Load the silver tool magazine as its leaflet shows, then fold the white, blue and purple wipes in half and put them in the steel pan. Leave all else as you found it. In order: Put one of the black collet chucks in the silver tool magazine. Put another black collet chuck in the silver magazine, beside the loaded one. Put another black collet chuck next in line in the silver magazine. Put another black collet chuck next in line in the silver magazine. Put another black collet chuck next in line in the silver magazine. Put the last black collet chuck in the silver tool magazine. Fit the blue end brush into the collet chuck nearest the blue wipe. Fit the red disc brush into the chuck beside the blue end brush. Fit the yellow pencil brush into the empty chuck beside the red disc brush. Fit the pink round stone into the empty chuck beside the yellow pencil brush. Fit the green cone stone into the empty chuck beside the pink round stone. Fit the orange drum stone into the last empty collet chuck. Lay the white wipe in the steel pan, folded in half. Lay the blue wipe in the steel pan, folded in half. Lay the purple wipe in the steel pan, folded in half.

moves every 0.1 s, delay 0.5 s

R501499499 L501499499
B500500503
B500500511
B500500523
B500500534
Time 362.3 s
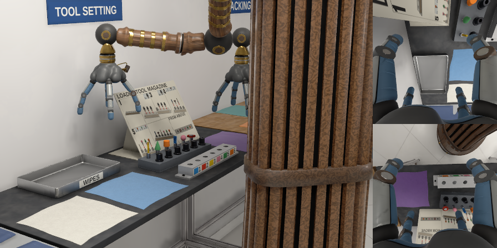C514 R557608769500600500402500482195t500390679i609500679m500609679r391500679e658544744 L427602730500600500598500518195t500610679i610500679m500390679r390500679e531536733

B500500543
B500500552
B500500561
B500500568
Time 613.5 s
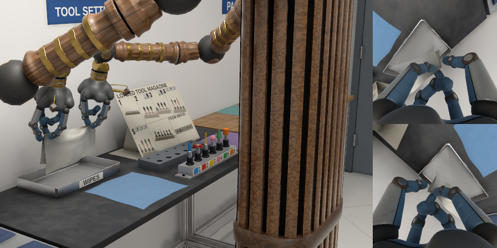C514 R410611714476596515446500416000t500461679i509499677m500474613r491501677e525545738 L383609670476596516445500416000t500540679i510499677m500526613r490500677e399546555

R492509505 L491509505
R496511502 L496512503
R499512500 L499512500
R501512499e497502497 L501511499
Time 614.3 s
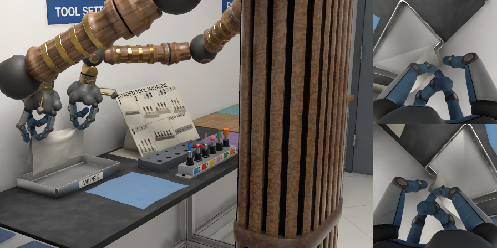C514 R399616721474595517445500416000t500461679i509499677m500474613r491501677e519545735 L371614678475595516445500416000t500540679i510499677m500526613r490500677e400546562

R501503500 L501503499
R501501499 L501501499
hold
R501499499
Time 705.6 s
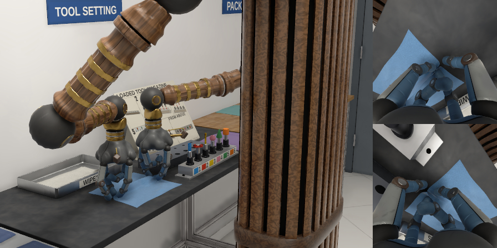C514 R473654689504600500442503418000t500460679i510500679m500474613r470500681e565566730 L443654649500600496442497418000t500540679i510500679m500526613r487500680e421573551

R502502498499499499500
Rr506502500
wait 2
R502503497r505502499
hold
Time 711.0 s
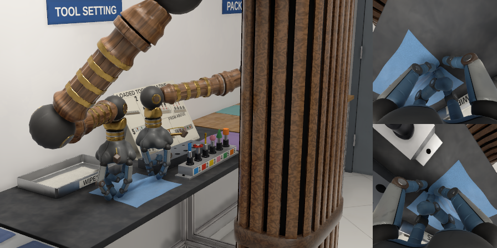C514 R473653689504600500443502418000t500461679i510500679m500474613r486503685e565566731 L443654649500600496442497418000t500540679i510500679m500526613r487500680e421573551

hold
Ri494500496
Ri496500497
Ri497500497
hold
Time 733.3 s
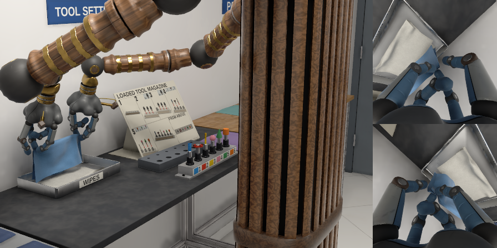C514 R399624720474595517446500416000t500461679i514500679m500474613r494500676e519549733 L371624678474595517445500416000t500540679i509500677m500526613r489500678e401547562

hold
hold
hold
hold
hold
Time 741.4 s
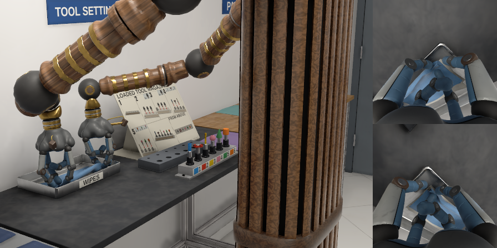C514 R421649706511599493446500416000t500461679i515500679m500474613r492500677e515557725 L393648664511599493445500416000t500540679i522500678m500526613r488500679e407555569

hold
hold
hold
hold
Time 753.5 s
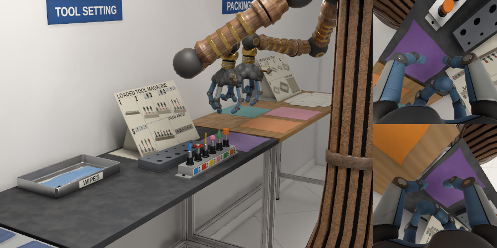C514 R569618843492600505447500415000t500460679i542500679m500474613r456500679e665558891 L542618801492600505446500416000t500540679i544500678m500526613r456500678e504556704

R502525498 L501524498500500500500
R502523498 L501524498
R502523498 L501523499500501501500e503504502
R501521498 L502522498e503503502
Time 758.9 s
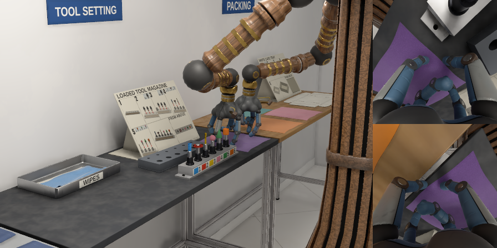C514 R570653842494600506446501416000t500460679i531500682m500474613r456500679e667567883 L543652799494600501446498416000t500540679i535500687m500526613r456500678e511565702

L497505500
Ri494501500
R499502500
Li491496498
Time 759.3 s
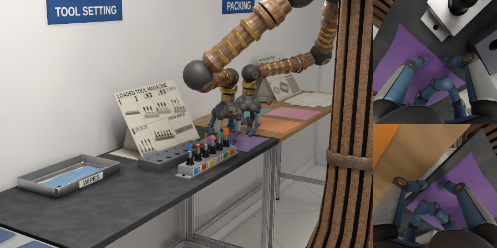C514 R570653842494600505446501416000t500460679i528500683m500474613r456500679e666567883 L543652799494600501445498416000t500540679i534500687m500526613r456500678e511565702

R499502501i495501499 L497504501
hold
Li491496498
R499502500 L498504500
L498503500
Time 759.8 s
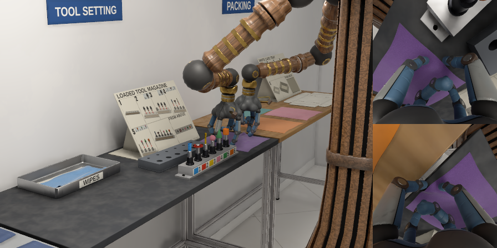C514 R571653841495600505446501416000t500460679i525500685m500474613r456500679e666567883 L543652799494600501445498416000t500540679i534500687m500526613r456500678e511565702

R499501500
Ri495501499
L498503500
Ri497500500 L498502500
Ri496500499
Ri496501499
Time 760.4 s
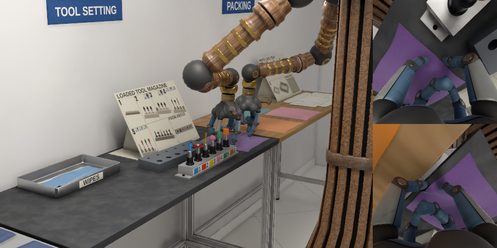C514 R570653842494600505446501416000t500460679i523501685m500474613r456500679e666567883 L543652799494600502445498416000t500540679i534499688m500526613r456500678e511565702

L500501499
Ri496500499
hold
Ri497500500
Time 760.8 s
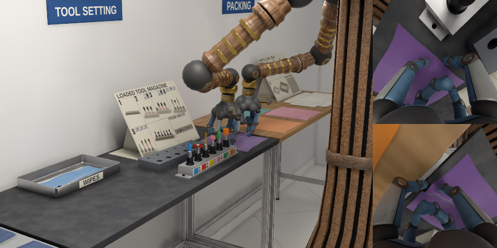C514 R570653842494600505446501416000t500460679i522501685m500474613r456500679e667567883 L542652799493600502446498416000t500540679i528497686m500526613r456500678e511565702

hold
hold
Ri497501499
Ri497501499
R500499499i497500499 L500500499
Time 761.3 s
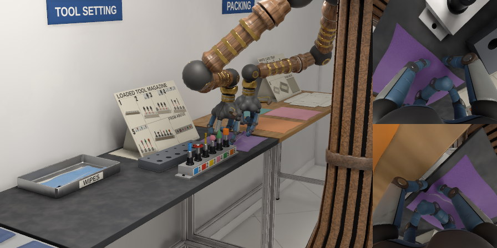C514 R570653842494600506446501416000t500460679i519501684m500474613r456500679e667567883 L542652799492600502446498416000t500540679i527496686m500526613r456500678e511565701

hold
hold
R501499499i499500500
hold
hold
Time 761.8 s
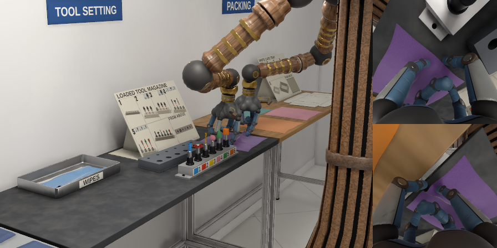C514 R570653842494600506446501416000t500460679i515502684m500474613r456500679e667567883 L542652799492600502446498416000t500540679i527496686m500526613r456500678e511565701

L500499499
hold
hold
hold
L501499499
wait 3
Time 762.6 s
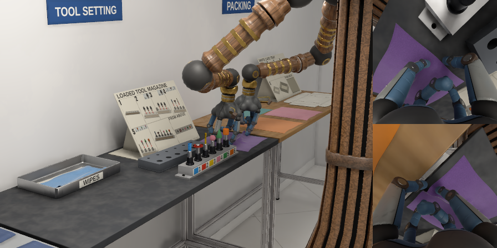C514 R570653842494600506446501416000t500460679i513501684m500474613r456500679e667567883 L542652799492600503446498416000t500540679i526496685m500526613r456500678e511565701

hold
hold
L501499499
hold
hold
L500499499
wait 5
L501499499
hold
hold
L500499498
hold
L500499499
hold
hold
L501499499
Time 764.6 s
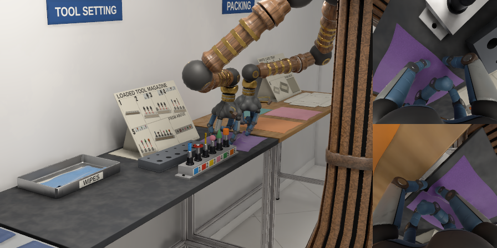C514 R570653842494600506446501416000t500460679i513501684m500474613r456500679e667567883 L542652799492600503446498416000t500540679i526496685m500526613r456500678e511565701

hold
hold
hold
hold
L500499499
hold
hold
L501499499
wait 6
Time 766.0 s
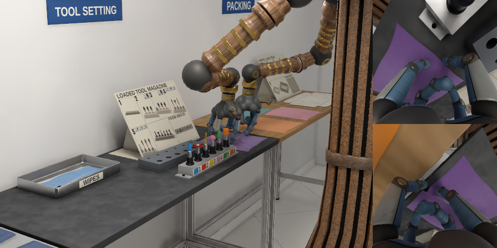C514 R570653842494600506446501416000t500460679i513501684m500474613r456500679e667567883 L542651799492600503446498416000t500540679i526496685m500526613r456500678e511565701

L500499498
hold
L501498499
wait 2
L500500499
hold
Li495502497
Li485503494
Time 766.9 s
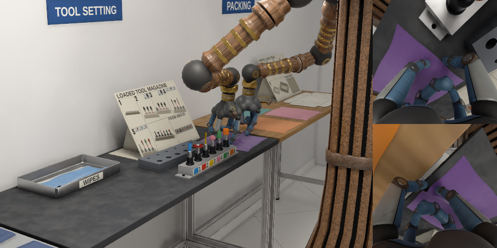C514 R570653842494600506446501416000t500460679i513501684m500474613r456500679e667567883 L542651799492600503446498416000t500540679i526496685m500526613r456500678e511565701

Li486504494
Li489502496
Li495501498
hold
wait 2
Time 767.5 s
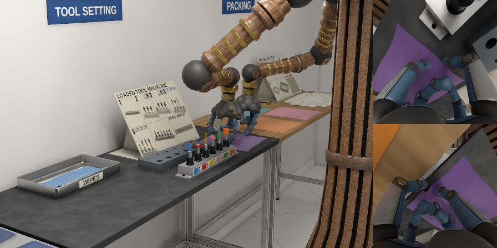C514 R570653842494600506446501416000t500460679i513501684m500474613r456500679e667567883 L542651799492600503446498416000t500540679i521498683m500526613r456500678e511565701

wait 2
L502500498
L504500497
L506501496
L506501495
L507501495
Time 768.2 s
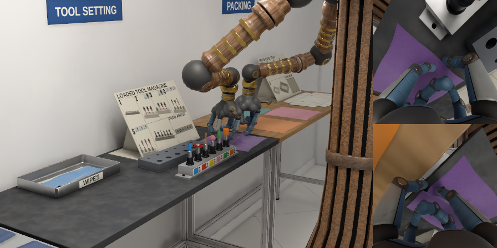C514 R570653842494600506446501416000t500460679i513501684m500474613r456500679e667567883 L542651799492600503446498416000t500540679i510500679m500526613r456500678e511565701

L508502495
L508503494
L507503494
L506503495
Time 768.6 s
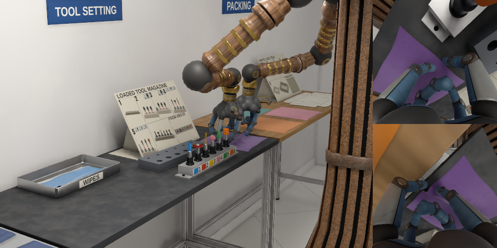C514 R570653842494600506446501416000t500460679i513501684m500474613r456500679e667567883 L544651798492600503446498416000t500540679i510500679m500526613r456500678e511565701

L505503496
L504503497
L502503498
L501502498
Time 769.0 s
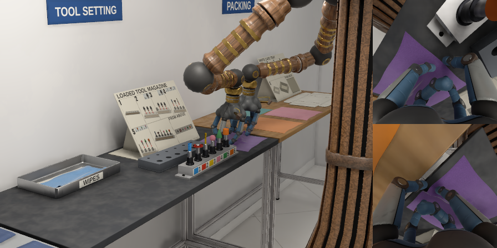C514 R570653842494600506446501416000t500460679i513501684m500474613r456500679e667567883 L547653796492600503446498416000t500540679i510500679m500526613r456500678e513567699

hold
hold
hold
L499500500
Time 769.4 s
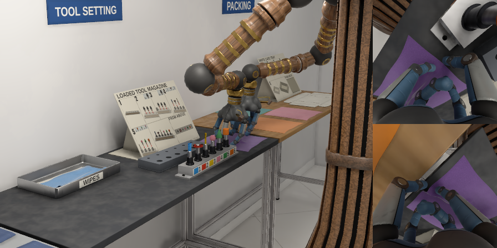C514 R570653842494600506446501416000t500460679i513501684m500474613r456500679e667567883 L549654795492600503446498416000t500540679i510500679m500526613r456500678e513567699

L497500501
L496500501
L496500501
L496500502
L496500502
L495500502
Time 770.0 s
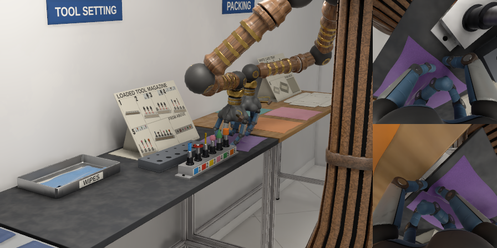C514 R570653842494600506446501416000t500460679i513501684m500474613r456500679e667567883 L548654795492600503446498416000t500540679i510500679m500526613r456500678e513567699

L495500502
L495500502
L495500502
L496500502
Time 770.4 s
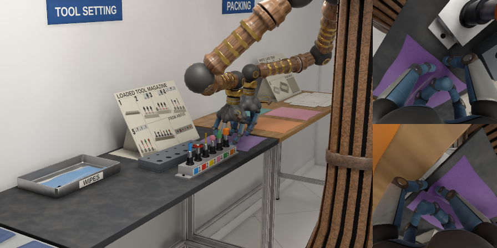C514 R570653842494600506446501416000t500460679i513501684m500474613r456500679e667567883 L547654796492600503446498416000t500540679i510500679m500526613r456500678e513567700

L496500502
L497500501
L497500501
hold
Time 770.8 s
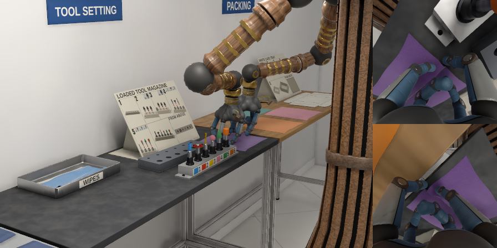C514 R570653842494600506446501416000t500460679i513501684m500474613r456500679e667567883 L545654797492600502446498416000t500540679i510500679m500526613r456500678e513566700

hold
hold
Ri503499500
Ri505499501
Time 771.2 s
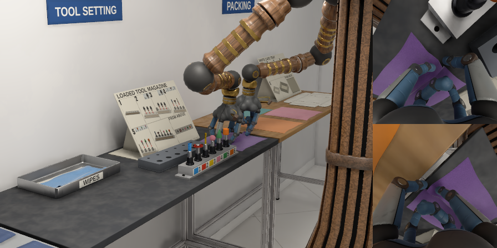C514 R570653842494600506446501416000t500460679i513501684m500474613r456500679e667567883 L543654798492600502446498416000t500540679i510500679m500526613r456500678e512566701

Ri504499501
Ri500499499
hold
hold
Ri497500498
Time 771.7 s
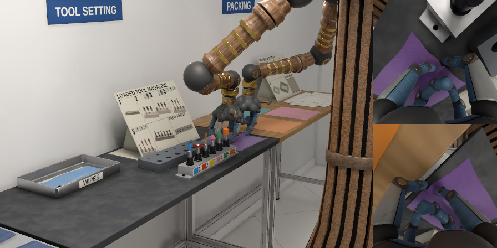C514 R570653842494600506446501416000t500460679i514501683m500474613r456500679e667567883 L543654799492600503446498416000t500540679i510500679m500526613r456500678e512566701

Ri497500498
Ri497500498
Ri497500498
hold
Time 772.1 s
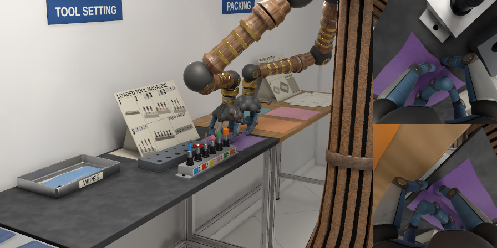C514 R570653842494600506446501416000t500460679i513500681m500474613r456500679e667567883 L543654799492600503446498416000t500540679i510500679m500526613r456500678e512566701

hold
Ri499500499
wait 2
R500500499499500499500 L500500499499500499500
R500500499498500497500 L500499500499500497500
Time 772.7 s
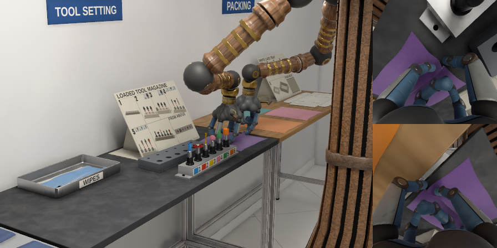C514 R570653842494600506446501416000t500460679i511500680m500474613r456500679e667567883 L543654799492600503446498416000t500540679i510500679m500526613r456500678e512566701

R500500499498500496500 L499498500498500496500
R499500500498500496500 L499498500498500496500
R499500500498500496500 L499498500498500496500
R500500499497500496500 L499498500497500496500
R500500499497500496500 L499499499497500496500
R500501500498500496500 L499500499498500497500
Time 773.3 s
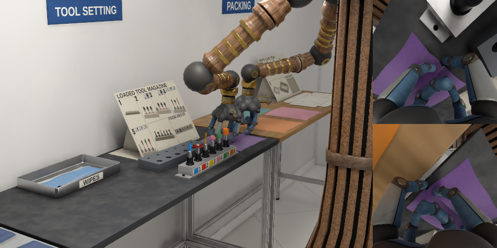C514 R570653842496600504446501416000t500460679i510500679m500474613r456500679e666567884 L543654799494600502446498416000t500540679i510500679m500526613r456500678e512566701

R500500499499500497500 L499500500499500497500
R500500499499500498500 L500500499499500498500
hold
hold
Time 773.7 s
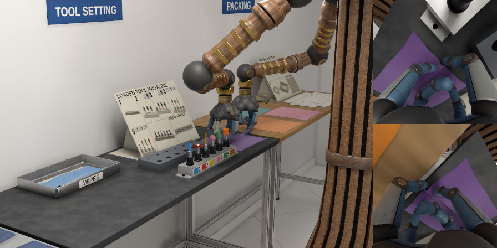C514 R570653842503600500446501416000t500460679i510500679m500474613r456500679e662567884 L542654799501600497445498416000t500540679i510500679m500526613r456500678e512565703

L500500499
hold
R501499499 L501500499
R502500498 L503500498r500501501
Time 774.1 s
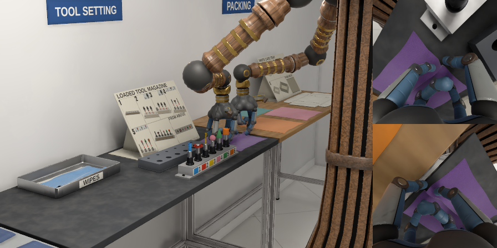C514 R570654842507600497446501416000t500460679i510500679m500474613r456500679e660567884 L542654799505600495446498416000t500540679i510500679m500526613r456499678e512565704

R504500497 L504500497
R505499497 L505500496e498498501
R505499497 L505501495
R504499497 L505501495
R504499496 L506501495
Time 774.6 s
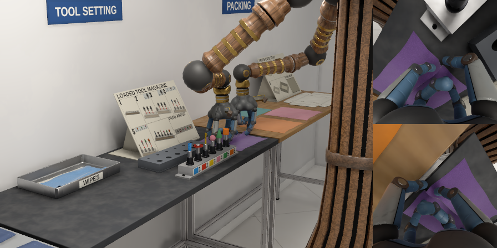C514 R570654842507600497446501416000t500460679i510500679m500474613r455500679e660567884 L542654799504600495446498416000t500540679i510500679m500526613r455499678e512565704

R505499496 L507501495
R505499496 L507501495
R505499496 L506501495
R505500496 L506501496
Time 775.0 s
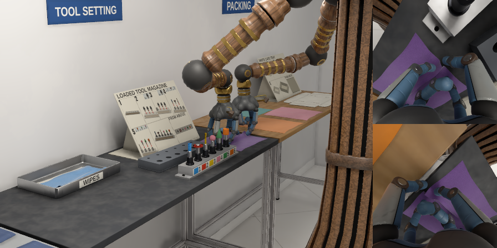C514 R572654841507600497446501416000t500460679i510500679m500474613r455500679e661567884 L543654798504600495446498416000t500540679i510500679m500526613r452500680e511565703

R504500497 L506501496
R504499497 L505501496
R504499497 L505501496
R503499497 L504501496
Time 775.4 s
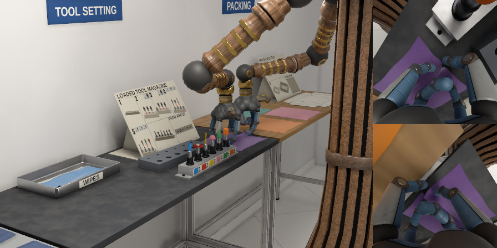C514 R574654840507600497446501416000t500460679i510500679m500474613r455500679e663567883 L546654797504600495446498416000t500540679i510500679m500526613r452500680e512566702

hold
hold
hold
hold
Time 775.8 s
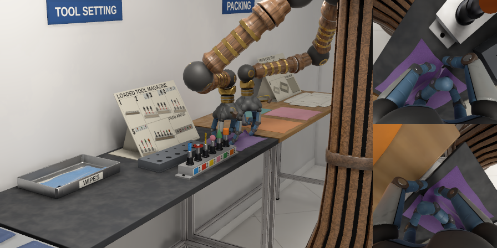C514 R575654839507600497446501416000t500460679i510500679m500474613r455500679e664567883 L547654796504600495446498416000t500540679i510500679m500526613r452500680e512566702

R500500500501500502500 L501500499500500500500
R499500500502500503500 L500500500501500502500
R498499500503500504500 L498500500502500504500
R497499501503500505500 L497500501503500504500
R497499502503500505500 L496500502503500504500
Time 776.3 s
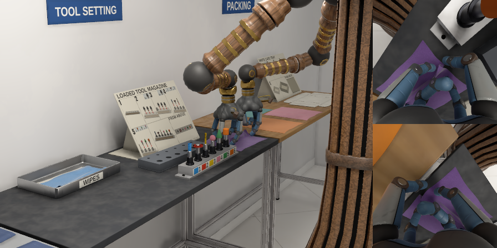C514 R576654838507600497446501416000t500460679i510500679m500474613r455500679e664567883 L548654795504600495446498416000t500540679i510500679m500526613r452500680e512566701

R496499502502500503500e502503498 L496499502502500503500
R495500502501500502500 L496499502
R495500502 L495500502
R496499502 L495500502
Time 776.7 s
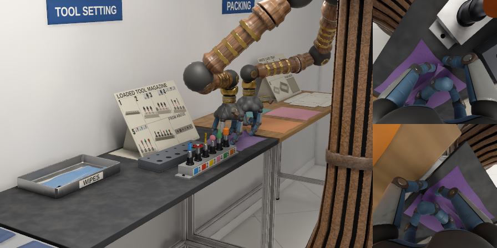C514 R575654839502600501446501416000t500460679i510500679m500474613r455500679e666567883 L547654796500600497446498416000t500540679i510500679m500526613r455500679e512566701

R496499502 L496500502
R496499502 L496500502
R496500502 L496499501
R497500501 L497499501
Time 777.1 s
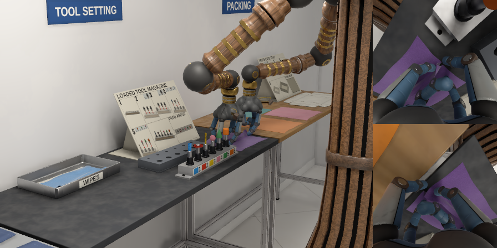C514 R572654840498600503446501416000t500460679i510500679m500474613r455500679e667567883 L544654798497600500446498416000t500540679i510500679m500526613r455500679e512566701

R498499500 L498500501
hold
L500499499
hold
